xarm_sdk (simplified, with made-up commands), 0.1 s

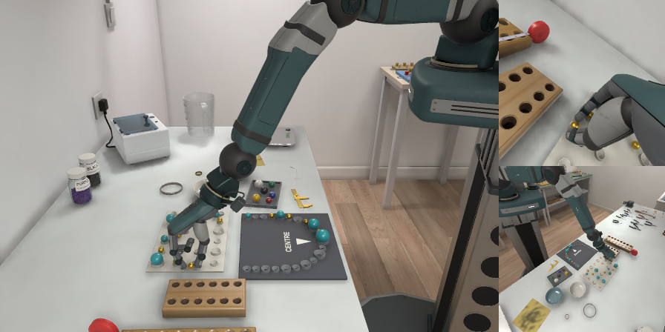R 529 467 21, -12 17 -98, 89 45 -3, 5, tips 15 33 125, 16 62 126, 7 43 75. Camera 172 1036 570, 33 -83 -44, -93 -36 -1
arm.set_servo_cartesian([529.3, 467.4, 20.9, -178.4, -12.0, 116.3])
arm.set_gripper_position(45)
arm.move_thumb(15.3, 32.6, 124.5)
arm.move_index(15.6, 62.1, 125.6)
arm.move_middle(6.6, 43.3, 74.7)

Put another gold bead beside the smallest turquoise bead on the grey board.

arm.set_servo_cartesian([529.2, 467.5, 20.6, -178.4, -11.9, 116.2])
arm.set_gripper_position(0)
arm.move_thumb(15.3, 36.9, 124.5)
arm.move_index(15.6, 56.8, 125.6)
arm.move_middle(6.5, 43.3, 74.7)
